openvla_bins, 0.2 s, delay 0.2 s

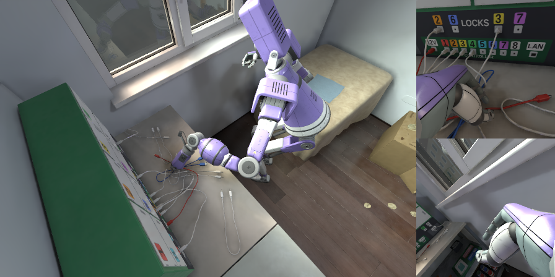R 260 -491 1341, -45 89 -11, -86 -40 33, 13, tips 15 27 124, 15 66 125, 6 44 74, -10 41 66. L -190 141 1100, -39 31 87, 41 -78 47, 6, tips 15 -32 124, 15 -61 125, 6 -44 74, -10 -41 65. Base. Camera 1006, -7 -54 -84

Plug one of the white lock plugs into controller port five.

128 128 128 128 128 128 32 128 128 128 128 128 128 128 128 128 128 128 128 128 130 131 127 129 127 17 128 128 128 128 128 128 128 128 128 128 128 128 128 128 128
